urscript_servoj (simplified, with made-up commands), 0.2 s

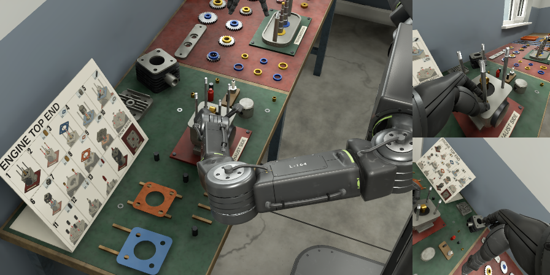R joints 119 68 -106 114 84 -65 34, 515 -268 1143, 0 0 -100, 97 24 0, 81, tips 13 -10 103, 18 89 104, 3 90 105, -11 90 102, -24 88 86. L joints 83 35 -109 100 70 -20 62, 507 -20 934, -25 -52 -81, -90 44 0, 1, tips 13 -29 105, 13 -49 106, 6 -36 63, -8 -33 55, -18 -33 50. Torso joints 761. Base. Camera 170 928 1954, 25 -64 -73, -93 -37 1
right: servoj([2.0801, 1.1926, -1.8481, 1.9835, 1.4713, -1.1273, 0.5909])
right: rq_move(0)
right: set_thumb([0.013, -0.010, 0.103])
right: set_index([0.018, 0.089, 0.104])
right: set_middle([0.003, 0.090, 0.105])
right: set_ring([-0.011, 0.090, 0.102])
right: set_little([-0.024, 0.088, 0.086])
left: servoj([1.4523, 0.6067, -1.8945, 1.7373, 1.2273, -0.3422, 1.0743])
left: rq_move(252)
left: set_thumb([0.013, -0.029, 0.105])
left: set_index([0.013, -0.049, 0.106])
left: set_middle([0.006, -0.036, 0.063])
left: set_ring([-0.008, -0.033, 0.055])
left: set_little([-0.018, -0.033, 0.050])
set_torso([0.761])
set_base([0.000, 0.000, 0.0000])

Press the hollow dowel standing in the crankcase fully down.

left: rq_move(255)
left: set_thumb([0.014, -0.041, 0.100])
left: set_index([0.016, -0.034, 0.100])
left: set_middle([0.005, -0.036, 0.060])
left: set_ring([-0.008, -0.034, 0.053])
left: set_little([-0.018, -0.033, 0.048])
set_base([0.000, 0.000, -0.0002])
